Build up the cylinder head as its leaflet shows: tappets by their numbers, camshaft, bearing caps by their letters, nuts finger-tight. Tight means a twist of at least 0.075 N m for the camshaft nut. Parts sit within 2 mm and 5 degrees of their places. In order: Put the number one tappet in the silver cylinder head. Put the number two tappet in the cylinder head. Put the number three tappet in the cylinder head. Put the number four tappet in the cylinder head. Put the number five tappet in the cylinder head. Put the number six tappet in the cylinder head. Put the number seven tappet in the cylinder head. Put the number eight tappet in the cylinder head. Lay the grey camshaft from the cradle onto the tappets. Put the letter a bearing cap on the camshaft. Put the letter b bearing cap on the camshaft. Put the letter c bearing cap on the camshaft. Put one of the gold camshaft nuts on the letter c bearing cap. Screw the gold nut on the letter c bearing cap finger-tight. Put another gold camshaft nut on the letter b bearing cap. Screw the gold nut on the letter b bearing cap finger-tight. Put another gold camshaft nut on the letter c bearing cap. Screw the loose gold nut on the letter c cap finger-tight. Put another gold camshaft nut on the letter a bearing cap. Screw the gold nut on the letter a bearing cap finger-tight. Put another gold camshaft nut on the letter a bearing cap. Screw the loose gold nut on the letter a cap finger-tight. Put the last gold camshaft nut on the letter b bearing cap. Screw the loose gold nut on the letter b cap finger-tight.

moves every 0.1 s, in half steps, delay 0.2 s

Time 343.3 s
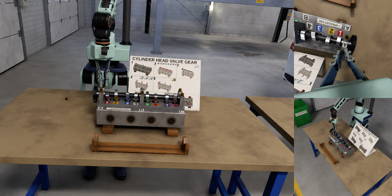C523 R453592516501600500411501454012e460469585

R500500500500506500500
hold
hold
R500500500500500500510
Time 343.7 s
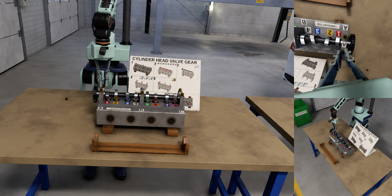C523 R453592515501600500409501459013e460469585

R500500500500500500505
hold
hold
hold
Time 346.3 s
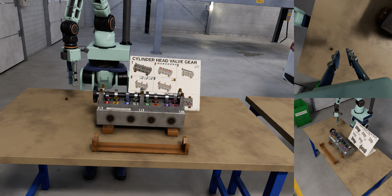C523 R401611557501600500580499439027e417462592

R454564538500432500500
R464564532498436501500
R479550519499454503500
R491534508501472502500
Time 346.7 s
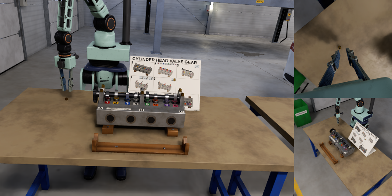C523 R391625566501600499599499486027e400470587

R497514502500486500500
R498504501
hold
hold
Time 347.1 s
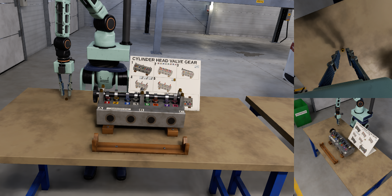C523 R390629567501600499600499500027e397474585

hold
hold
hold
R499510498500498500500
R499520498500494500500
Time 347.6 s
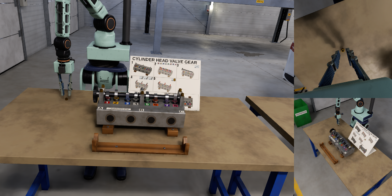C523 R390629567501600499600499500027e397474585

R500526500500494500500
R500522500501496502493
R500518500
R500512500
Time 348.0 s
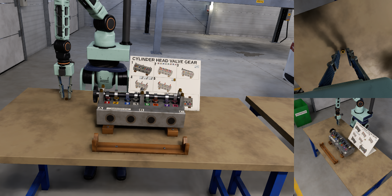C523 R390634567500600500600500504025e396478581

R500506500
hold
hold
R500500500500500500487
hold
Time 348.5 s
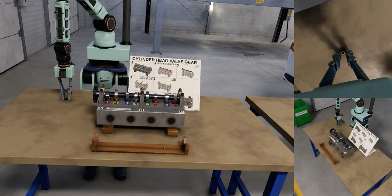C523 R390636567500600500600500504020e396479580

hold
hold
hold
hold
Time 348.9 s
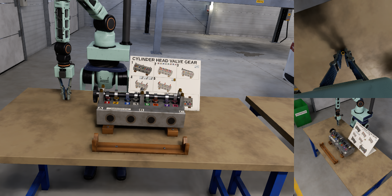C523 R390636567500600500600500504013e396479580

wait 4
R503476498500490500500
R509452496500478500500
R530438487500456500500
R551436475500434500500
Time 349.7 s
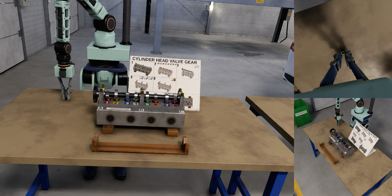C523 R390632566500600500600500509012e398475583

R565442468500424500500
R571446466500420500500
R573452465502422499500
R575454464502422499500
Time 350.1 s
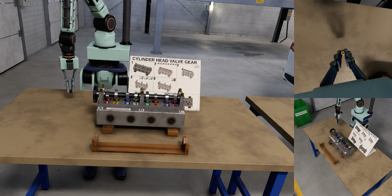C523 R402619561499600500584501555012e407465590

R575456461500422500500
R575458464499424498500
R578458465501422497500
R578458462502422499500
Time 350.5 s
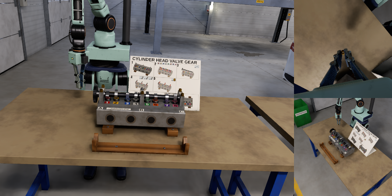C523 R418609553498600500539501592012e412461594

R576460463500424500500
R579460464499422498500e496504498
R578462465501424497500
R578460462501422497500
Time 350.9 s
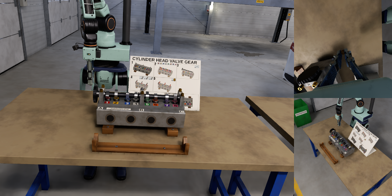C523 R435600546498600499482500598012e413460595

R579462464500422500500
R579462464500422500500
R579464464499422498500
R579466464501422497500
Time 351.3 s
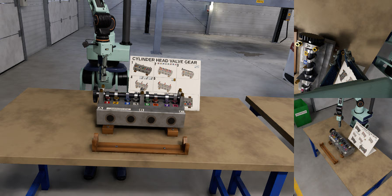C523 R452591538499600499430500571012e413463590

R580468465500424500500
R582468464500422500500
R584472463499422498500
R584478463499422498500
